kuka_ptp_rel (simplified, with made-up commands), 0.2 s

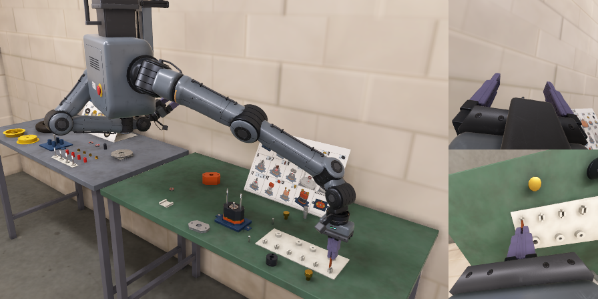R joints 66 50 -135 20 -37 45 71, 429 -727 919, 1 0 -100, -34 94 -1, 2. L joints -52 -6 1 138 -7 35 -4, 328 233 1246, 86 0 51, 0 -100 0, 94. Torso joints 587. Base. Camera -401 -1396 1640, 49 80 -35, 85 -52 2

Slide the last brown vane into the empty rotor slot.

R: PTP_REL {A1 7.92, A2 9.61, A3 10.68, A4 19.00, A5 -11.05, A6 -17.21, A7 -7.98}
R: GRIP(0.5)
L: PTP_REL {A1 0.04, A2 0.05, A3 0.15, A4 0.05, A5 0.02, A6 -0.07, A7 0.13}
